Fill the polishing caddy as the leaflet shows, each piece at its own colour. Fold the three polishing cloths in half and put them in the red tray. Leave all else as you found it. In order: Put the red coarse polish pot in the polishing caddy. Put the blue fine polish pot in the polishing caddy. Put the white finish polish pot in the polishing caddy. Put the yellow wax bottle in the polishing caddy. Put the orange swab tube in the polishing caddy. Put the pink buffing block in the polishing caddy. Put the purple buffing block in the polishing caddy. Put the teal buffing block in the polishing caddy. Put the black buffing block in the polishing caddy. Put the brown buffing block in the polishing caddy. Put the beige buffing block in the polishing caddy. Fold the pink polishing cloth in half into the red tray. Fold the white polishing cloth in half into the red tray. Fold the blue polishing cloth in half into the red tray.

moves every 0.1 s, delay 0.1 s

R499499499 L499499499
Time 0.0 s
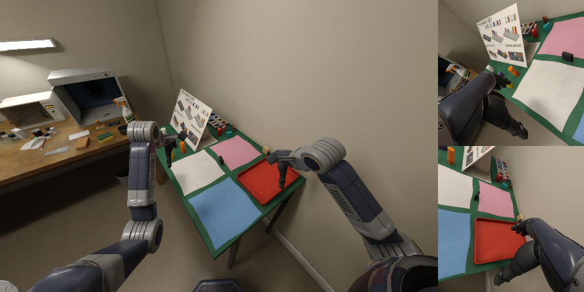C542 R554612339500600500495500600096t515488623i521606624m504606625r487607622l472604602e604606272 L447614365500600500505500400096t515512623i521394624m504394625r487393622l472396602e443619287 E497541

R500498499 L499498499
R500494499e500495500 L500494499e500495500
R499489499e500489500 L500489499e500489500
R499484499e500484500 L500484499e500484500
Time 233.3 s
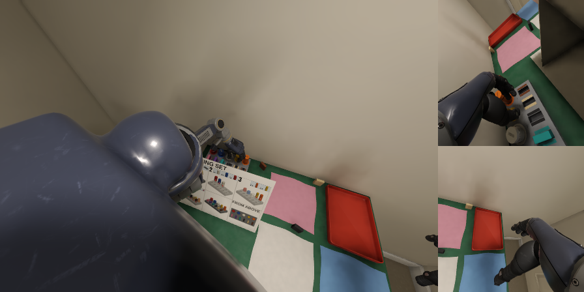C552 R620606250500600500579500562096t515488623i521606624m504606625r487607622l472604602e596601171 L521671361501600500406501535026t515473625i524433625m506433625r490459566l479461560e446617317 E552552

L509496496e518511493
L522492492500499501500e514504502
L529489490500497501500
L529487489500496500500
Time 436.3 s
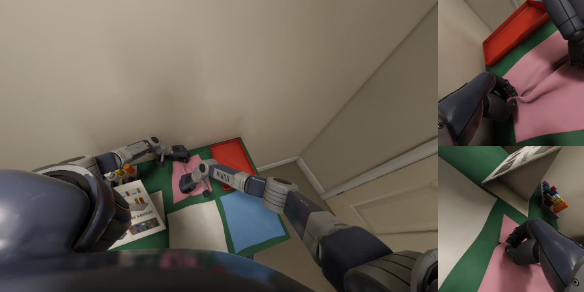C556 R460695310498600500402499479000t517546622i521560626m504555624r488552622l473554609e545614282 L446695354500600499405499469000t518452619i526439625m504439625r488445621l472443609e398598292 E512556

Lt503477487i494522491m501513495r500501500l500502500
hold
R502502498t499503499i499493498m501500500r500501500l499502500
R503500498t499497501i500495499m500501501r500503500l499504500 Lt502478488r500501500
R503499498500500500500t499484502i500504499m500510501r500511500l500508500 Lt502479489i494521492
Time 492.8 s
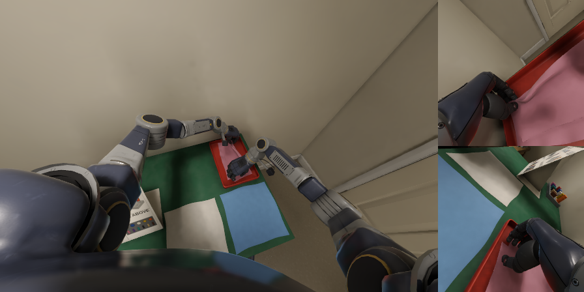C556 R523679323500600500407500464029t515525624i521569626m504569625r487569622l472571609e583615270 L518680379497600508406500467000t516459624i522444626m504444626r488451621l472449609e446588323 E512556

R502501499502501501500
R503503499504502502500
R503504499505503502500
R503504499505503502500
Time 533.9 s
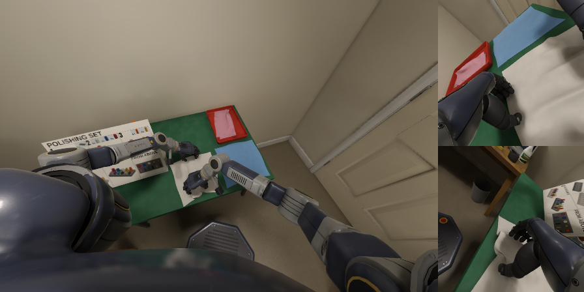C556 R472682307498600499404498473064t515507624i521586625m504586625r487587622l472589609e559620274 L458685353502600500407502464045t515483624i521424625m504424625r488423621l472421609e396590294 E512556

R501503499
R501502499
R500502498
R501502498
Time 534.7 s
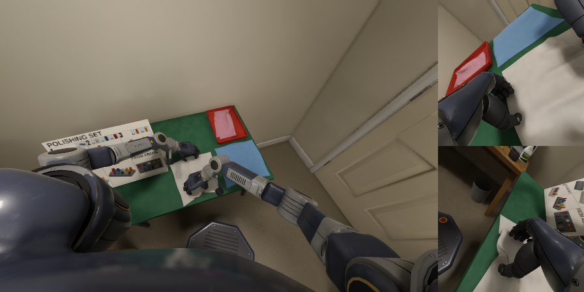C556 R472684307498600499404498473065t515507624i521586625m504586625r488588622l472589609e559620274 L458685353502600500407502464045t515483624i521424625m504424625r488423621l472421609e396590294 E512556

R501500499r500498500
hold
Rm501501500r500498500 Lt500499500
Rr500497500
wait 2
Rr499498500
R501501499
hold
R501501499m499500500
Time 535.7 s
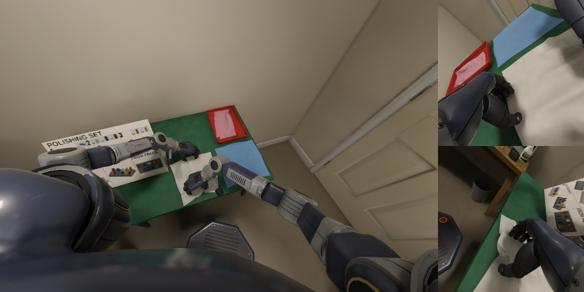C556 R472685307498600499404498473065t515507624i521586625m504587625r487587622l472589609e559620274 L458684353501600500407501464044t515483625i521424625m504424625r488423621l472421609e396590294 E512556

Rt501499500i500501500m499501500r500500499l500502499
Rt501498500i500502500m499502500r500501500 Lt500500499
R500501498i500501500r501501500
R499501498t501495500i500503500m500505500r501504500l500505498
R499501498t501496501i500501500m500502500r501501500l499503499
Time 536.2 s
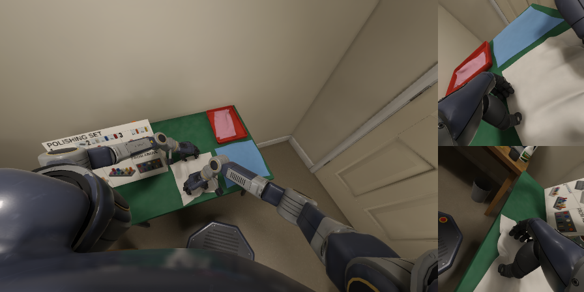C556 R472685307498600499404498473067t515506624i521588625m504588625r487588621l473587610e559620274 L458685353501600500407501464044t515483624i521424625m504424625r488423621l472421609e396590294 E512556

R499501498t501492500i500505500m500507500r500505500l499507498 Lt500500501
R499501498t501495500i500501500m500504500r500501500l499504499
Rt501490499i500505500m500506500r500505500l499507497
R500501499t501492499i500502500m501503500r500502500l500504499
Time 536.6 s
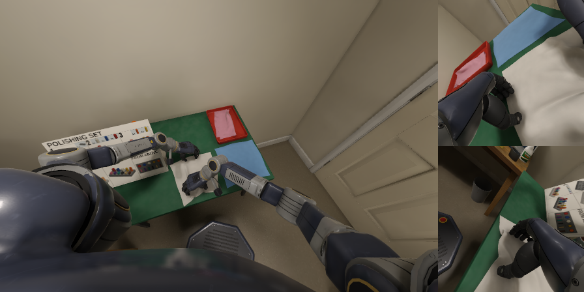C556 R471685307498600499404498473075t515502625i521591625m504593625r488592621l473592608e558620274 L458684353502600500407502464044t515482624i521424625m504424625r488423621l472421609e396590294 E512556

R500501499t501489499i500505500m501506500r500505500l500505498 Lt500501500
R499502498i500502500r500503500
Rt501491499i500505500m500509500r500505500l500504498
R499501498m500504500
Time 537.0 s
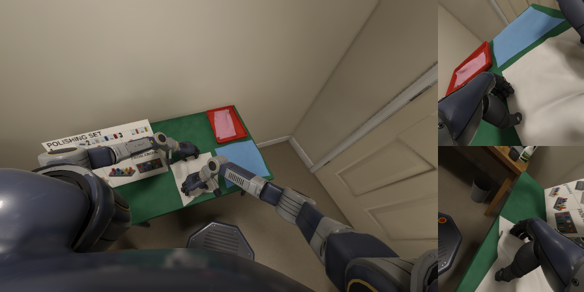C556 R470685307498600499404498473089t515493624i521595625m504598625r488596621l472597606e557620274 L458684353501600500407501464044t515483625i521424625m504424625r488423621l472421609e395590294 E512556

Rt501495499m500503500
hold
Rt500509502i500495501m500498500r500495500l499499501
R501502499t500519503i500491501m500495500
Rt500529504i499486502m500493501
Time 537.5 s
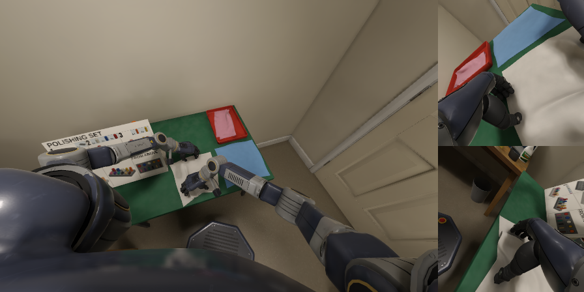C556 R470685307498600499404498473092t516491624i521597626m504600625r488597621l473596607e557620274 L458684353501600500407501464044t515483624i521424625m504424625r488423621l472421609e396590294 E512556

Rt500526503i500489501m500493501r500498500l500499500
Rt500518501i500495500r500498500l500498501
Rt500508501i500502500m499500500
R499503497t500504500i500504500r500498500
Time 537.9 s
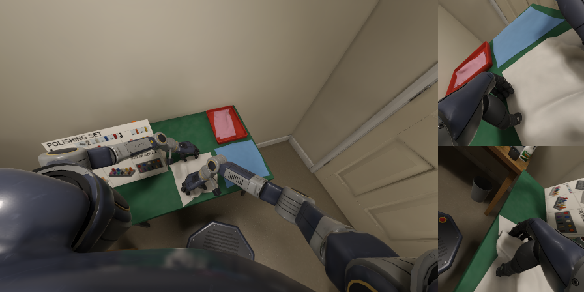C556 R470685307499600500404499473074t516501626i521586627m504594626r488594621l472594607e557619275 L458685353501600500407501464044t515483624i521424625m504424625r488423621l472421609e395590294 E512556

Rt500504500i500504500r500498500l500498501
Rt500502500i500503499
Rt500501500i500503499
Rt500501500i500503499m500502500
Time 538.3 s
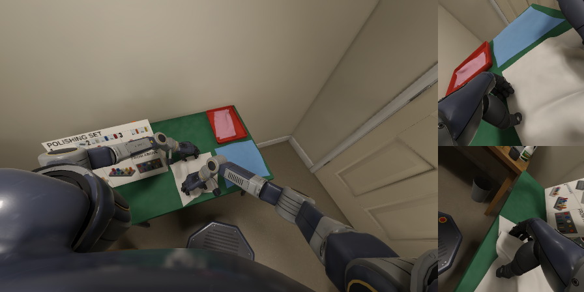C556 R470685307499600500404499473078t515499625i521590626m504594626r488591621l472592608e557619275 L458684353501600500407502464044t515483624i521424625m504424625r488423621l472421609e395590294 E512556

Rt500500499r500499500
hold
R501501498i500502500m500503500r500501500l500501500
R501499498t500499500i500503500m500504500r500505500l500504498
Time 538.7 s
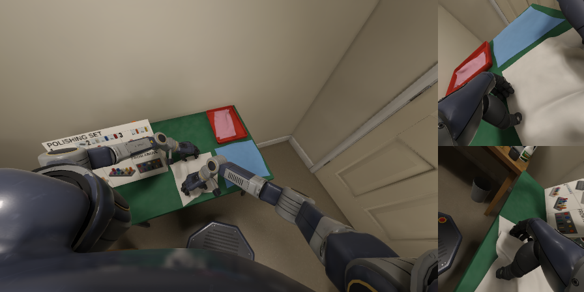C556 R470685307499600500404498473080t515498624i521593626m504593625r488590621l472592608e557619275 L458684353501600500407502464044t515483624i521424625m504424625r488423621l472421609e395590294 E512556

Rt500498500i500505500m500504500r500507500l500506497
R501499498r500506500
Rt500498500
R501499499
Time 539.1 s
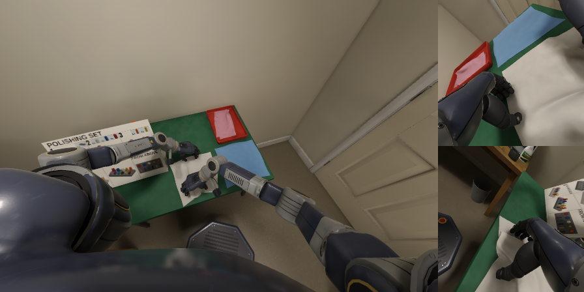C556 R470684306498600499404498473086t515497624i521598626m504597625r488597622l473594607e557620274 L458684353501600500407502464044t515483624i521424625m504424625r488423621l472421609e396590294 E512556

Rt500501500i500498500m500498500r500499500l499502499
R501499500t501507501m500499500r500495500l499500500
R502499500t500502500i500499500m500498500r500497500l499501500
R503499500t500505501i500499500r500496500l499500500
R503499499t500517501i500492501m500495500r500497500
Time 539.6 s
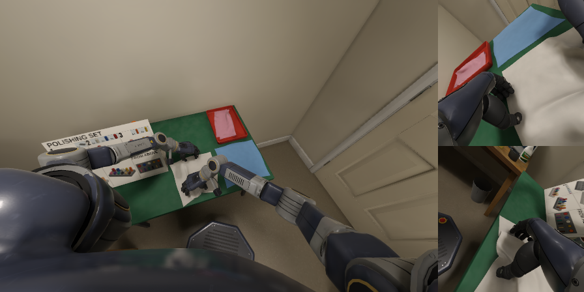C556 R471684307498600499404498473081t515500625i521596626m504596625r488594621l472594608e558620274 L458684353501600500407501464044t515483624i521424625m504424625r488423621l472421609e396590294 E512556

R503499500t500502500i500497500r500498500
Rt500500499i500498499m500495500r500497500l500499501
R502499500t500496499i500500499
R503499500t500500499i500498499m500496500r500496500l501497501 Lt499501499
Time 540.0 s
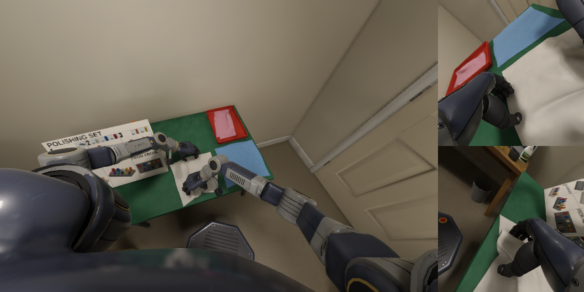C556 R471684307498600499404498473072t515504625i521592625m504591625r488591621l472592608e558620274 L458684353501600500407502464044t515483624i521424625m504424625r488423621l472421609e396590294 E512556

R503499500t500503500i500498500m500499500r500495500l500496501
R503499499t501518499i500490500m500495499r500495500l500496500
R503499499500500501500t500501500i500498500m500499500r500497500 Lt500500501
R503499500t500511499i500492500m500495499r500496500l499498499
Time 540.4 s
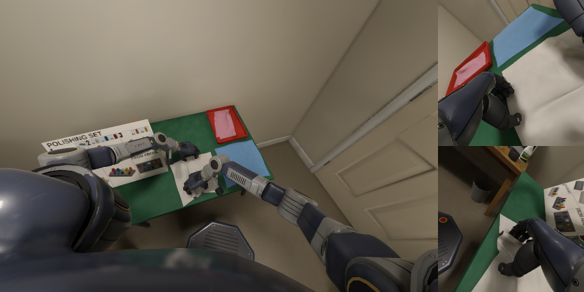C556 R472684307498600499404498473058t515513625i521586625m504587625r488586621l473584610e559620274 L458685353501600500407502464045t514483624i521424625m504424625r488423621l472421609e396590294 E512556

R503499500t499495500i500499500m500497500r500499500l499501499
R503499500t500498500l499503499
Rl500503499
hold
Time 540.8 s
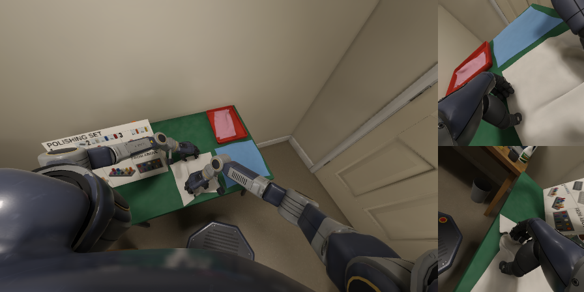C556 R473684308497600499404497473057t515511624i521583625m504584625r488584621l472586610e559620273 L458684353501600500407502464045t515483625i521424625m504424625r488423621l472421609e396590294 E512556

hold
R501501499 Lt501500499
R501504499
R500505499
R500505499
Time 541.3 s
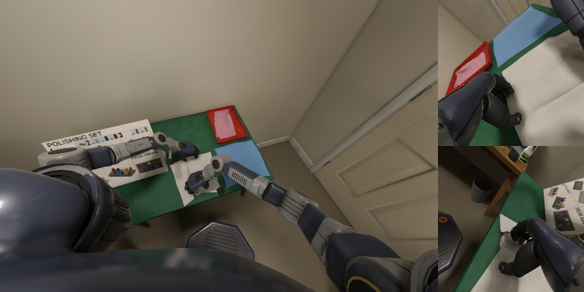C556 R473684308497600499404497473058t515510624i521583625m504584625r488584621l473586609e559620273 L458684353501600500407501464044t515483624i521424625m504424625r488423621l472421609e396590294 E512556

hold
R502503498
R502502498t500505500i500498500m500499500r500494500l500494500
R500502498t501516499i500492500m500496500
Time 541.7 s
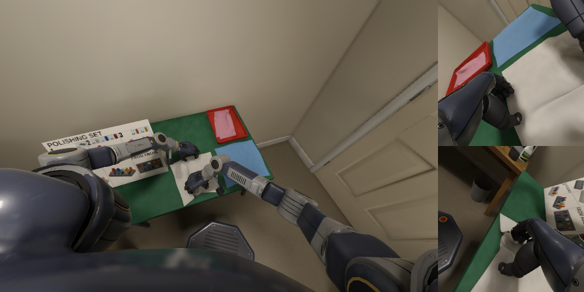C556 R473685308498600499404498473059t515510624i521583625m504584625r488584621l473586609e559620274 L458685354501600500407502464044t515483624i521424625m504424625r488423621l472421609e396591295 E512556

R499502498t502530495i500485498m500492499
R498501497t503543488i500479496m500488498r500497500l500498500
Rt503541487i500481496m500488498r500494500l500495500
R498500498t499483504i500508502m500501502r500499500l500499500
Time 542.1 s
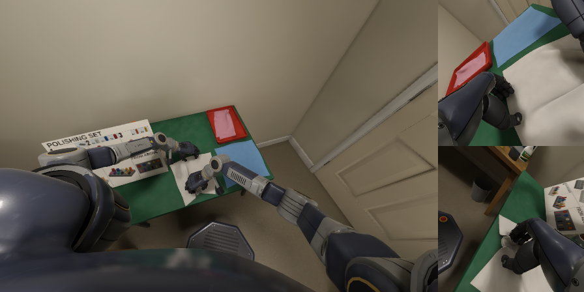C556 R472685307498600499404498473013t517542618i521565623m504574624r488578621l473580609e558620273 L458685353501600500407502464044t516483624i521424625m504424625r488423621l472421609e395590294 E512556

R498500498t497470509m500503502r500498500l500499500
Rt497465508i500514503
R500501499t499484503i500503501m500499501r500497500l500497500
R500503499t499488501i500497500m500498500
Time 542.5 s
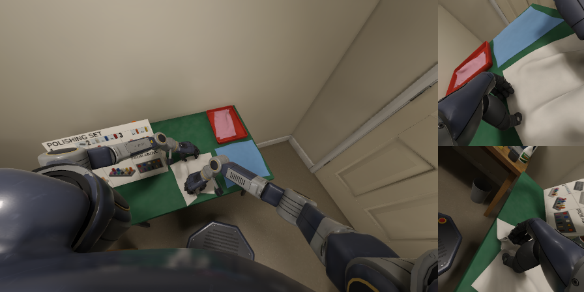C556 R471685307497600499404497473034t515526624i521576626m504575625r488575622l473578609e558620274 L458684353502600500407502464044t515483624i521424625m504424625r488423621l472421609e396590294 E512556

R501503500t500498501i500498500m500499500r500494500l500494500
R501503500t500511498i500494499m500498499l500495500
R501502499t501522494i500489497m500495498
Rt502530490i500485496m500493498
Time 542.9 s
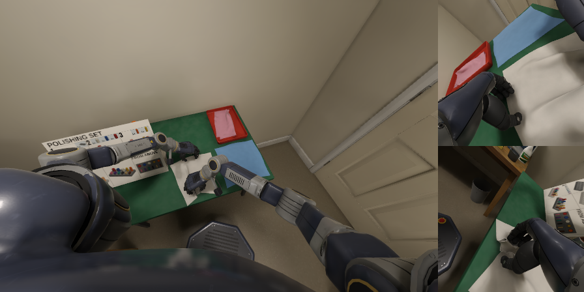C556 R471684307498600499404498473033t516524624i521572625m504572625r488570622l473572609e558620274 L458685354501600500407502464044t516483624i521424625m504424625r488423621l472421609e396591295 E512556

Rt502522493i500491498r500498500l500498500
Rt500504500i500498500m500497500r500497500l500497500 Lt499500500
Rt499495503i500501501r500496500l500496500
Rt499493504i500501501m500499501r500496500l500496500
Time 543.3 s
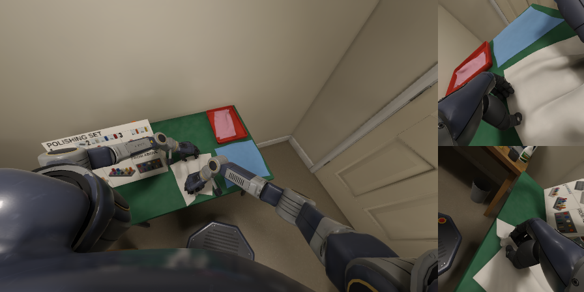C556 R471685307497600499404497473004t517545618i521563623m504567624r488568622l473570609e558620274 L458685353502600500407502464045t515483624i521424625m504424625r488423621l472421609e396590294 E512556

Rt499492504i500501501r500496500l500497500
Rt500493503i500502501l500497500
Ri500501501r500497500l500497500
Rt500495501
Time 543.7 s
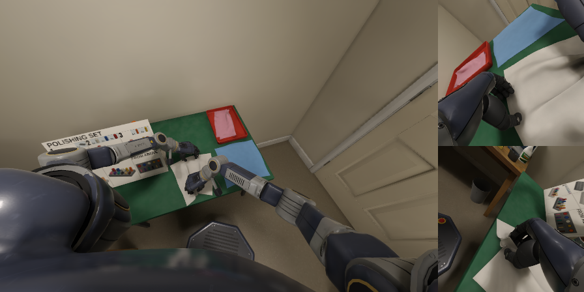C556 R470685307497600499404497473012t516538623i521564625m504566625r488562622l473563609e558620274 L458685353502600500407502464044t515483624i521424625m504424625r488423621l472421609e396590294 E512556

Ri500501500
Rt499495501
Rr500499500
Rm500500501
R501499499t500493502i500502501m500501501r500502500l500503500
R501498500501500499500t500489502i500504501m500503501r500506500l500507500
R501497500t500487501i500506500m500505500r500510500l500510500
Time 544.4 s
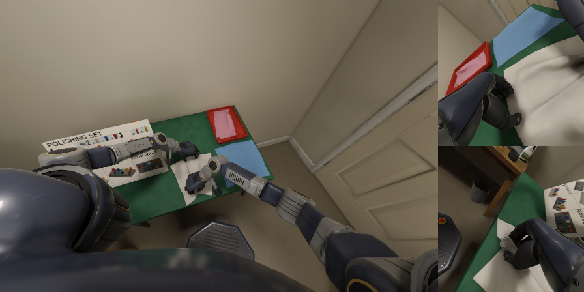C556 R471685307498600499404497473017t515534623i521566625m504566625r488563622l473565609e558620274 L458685353502600500407502464044t515483624i521424625m504424625r488423621l472421609e396590294 E512556

R501496499t500488501i500505500m500505500l500508500
hold
Rt500498500
hold
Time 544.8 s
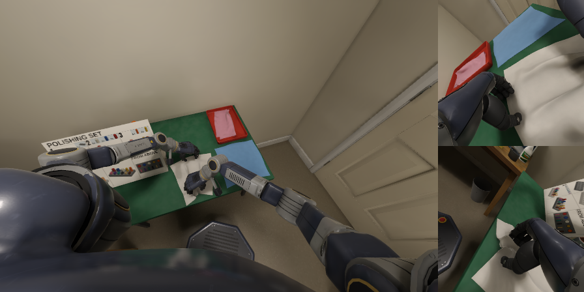C556 R471684307498600500404498473035t515522625i521571625m504572625r488572622l473574609e558620274 L458685353502600500407502464045t515483624i521424625m504424625r488423621l472421609e396590294 E512556

hold
R501498499t500496500i500504500m500504500r500504500l500504500
R501497499
R501496499t500493500i500507500m500507500r500507500l500507500
R501496499t500497500i500503500m500503500r500503500l500503500
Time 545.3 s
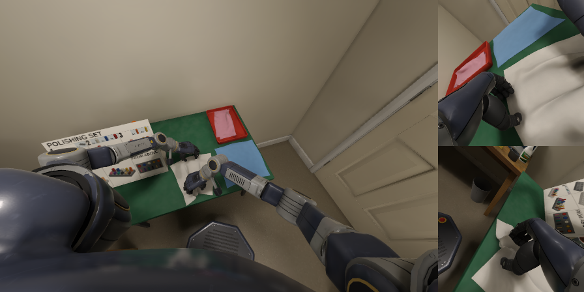C556 R471683307498600500404498473041t515519624i521575626m504575626r488575622l473577609e558620274 L458685353502600500407502464045t515483624i521424625m504424625r488423621l472421609e396590294 E512556

R501496499t500494500i500505500m500505500r500506500l500506500
R501496499t500497500i500503500r500503500l500503500
R501496499t500496500i500504500m500504500r500504500l500504500
R501496499t500497500i500503500
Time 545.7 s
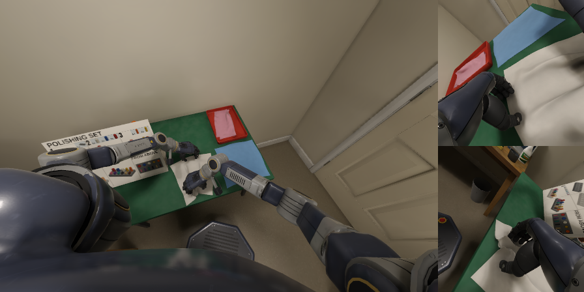C556 R471681307498600500404498473052t515513624i521581626m504581626r488581622l473584609e559620274 L458685353502600500407502464045t515483624i521424625m504424625r488423621l472421609e396590294 E512556

R501496499t500497500i500503500m500503500r500503500l500502500
R501496499t500497500i500503500m500503500r500503500l500502500
R501496499l500502500
R501497499t500497500i500502500m500502500r500502500l500502500
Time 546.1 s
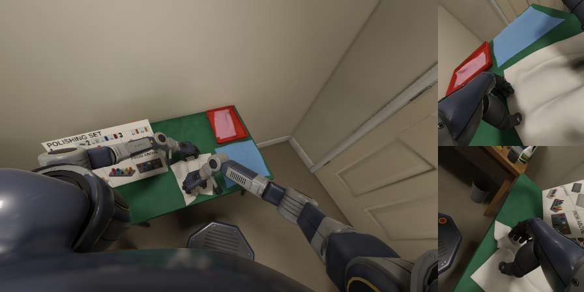C556 R471680307498600500404498473059t515510624i521584626m504584626r488584622l472586609e559620274 L458685353502600500407502464045t515483624i521424625m504424625r488423621l472421609e396590294 E512556

R502497499t500498500
R502496499l500501500
hold
hold
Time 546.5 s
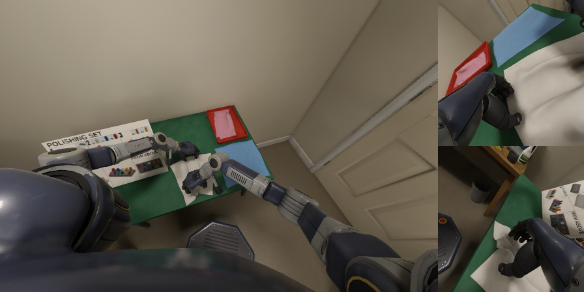C556 R471679307498600500404498473062t515508624i521585626m504585625r488586622l472588609e559620274 L458685353502600500407502464045t515483624i521424625m504424625r488423621l472421609e396590294 E512556

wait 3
R502496499t500501500i500499500m500499500r500499500 L501494499t500497500i500501500m500501500r500506500l500505500
R503493499t500503500i500498500m500498500r500498500l500497500 L502489498t501492500i500504500m500502500
R504493499t500508500i500496500 L502488498t501486498i500507499m501504499l500505500
R505494499t500503500i500497500m500497500r500497500 L504489499t500501500i500499500m501500500r500497500l500497500
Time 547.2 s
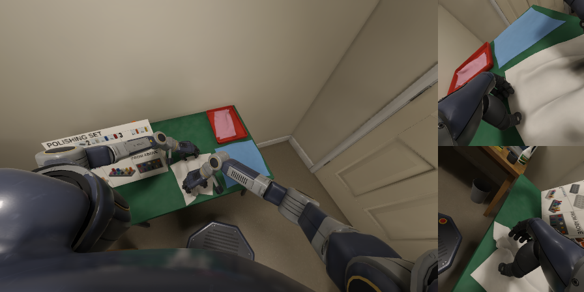C556 R472677307498600500404498473059t515510624i521584626m504584626r488584622l473586610e560620274 L458682353501600500407502464038t515479624i521426625m504425625r488428621l472426609e394588295 E512556

R506496499500503500500t500507500i500496500m500497500l500498500 L506492499501502499500t499506501
R508498499500506500500t501516498i500491499m500494499r500496500l500497500 L508494500500503499500t499508502i500496501m500498501
R510500500499509500500t500503500i500498500m500499500 L512495500500503500500
R512500501500510500500t501511498i500493499m500495499r500496500l500496500 L517495501500504500500i500501500
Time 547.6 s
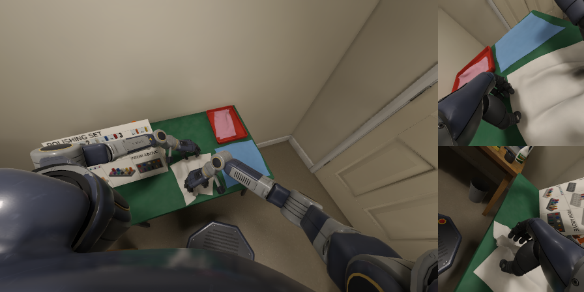C556 R475676307498600500402498479041t515522624i521577625m504579625r488581622l473583609e563622270 L461679353502600500406502467042t515481625i521424625m504425625r488425622l472422609e395586297 E512556

R514499501500511500500t499493500i500501500m500498500 L521496501500504500500
R514499500500511500500t500496500i500499500m500496500r500496500 L523497501500504500500m500501500l500501500
R514500500500510500500t499494501l500498500 L523497501501504500500
R513501500500509500500t500499501l500498500 L523498502501504500500
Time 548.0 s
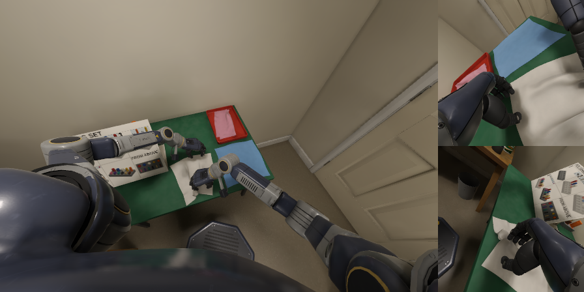C556 R480676308498600499400498494041t515520624i521576625m504577625r488578622l473580609e566624264 L469678354502600500404502472042t515482625i521425625m504425625r488424622l472422609e398586301 E512556

R512503500t500504500i500498500 L522499502500503500500
R511506499t500500501i500501500l500498500 L521501501
R508508499500500500500t500506499i500497500m500498500 L519503501
R505509499t500499500i500499500m500499500 L516505501
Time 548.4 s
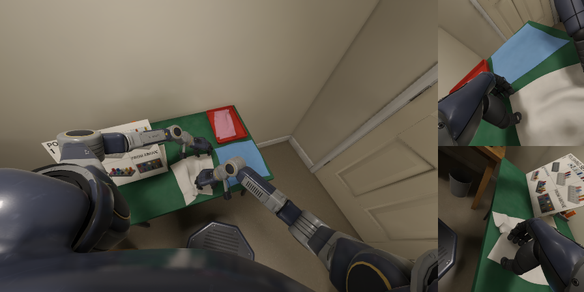C556 R485678308498600500400498502041t515520625i521575625m504575625r488576622l473577609e567627257 L479678355502600500403502476041t515482625i521425625m504426625r488424622l472423609e405586308 E512556

R503508499i500499500e502499501 L511505500
R502507499 L506506499
R501506499 L503508499
R500506499 L501508499
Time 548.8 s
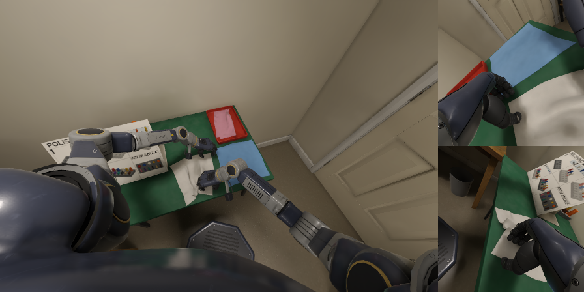C556 R486681308498600499400498502039t515520624i521574625m504574625r488576622l473577609e568627257 L483680356502600500403502476041t515481625i521425625m504426625r488424622l472423609e408588309 E512556

L500505499
R501501499
hold
hold
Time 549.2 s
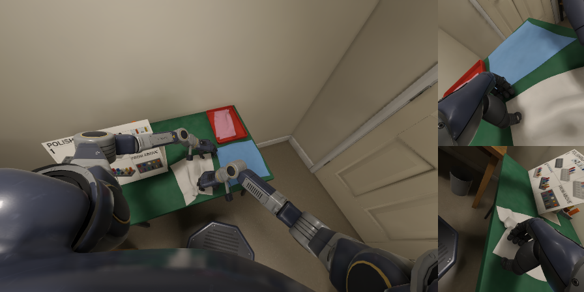C556 R486683308498600499400498502040t515520624i521574625m504574625r488576622l473577609e567627257 L483683356502600500403503476041t515481625i521425625m504426625r488424622l472423609e409590308 E512556

hold
L501503499500501501500
L501506499500501503500
L501507499
L501506499
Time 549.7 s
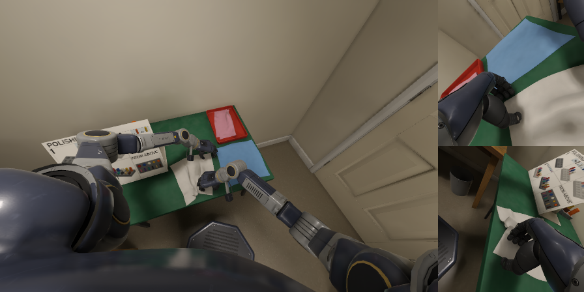C556 R486683308498600499400498502040t515520624i521574625m504574625r488576622l473577609e567627257 L483685356500600500403500477042t515482625i521425625m504426625r488424622l472423609e410590309 E512556

L500506498
L499504499t500498500
L499503499
Lt501497500i500502500m500502500r500503500l500502500
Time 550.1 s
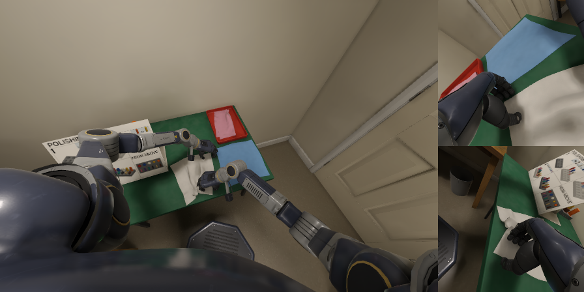C556 R486683309498600500400498502040t515520624i521574625m504574625r488576622l473577609e567627257 L483685356499600500403499477042t515482625i521425625m504425625r488424622l472423609e411590311 E512556

L499502498t501488498i500505499m500503499r500506500l500505500
R500499499 L498502498t502476494i500511498m500506498
L498501498t503464488i500517496m500510497r500505500l501504500
L499501498t503467488i499516496m500510498r500503500l501504500
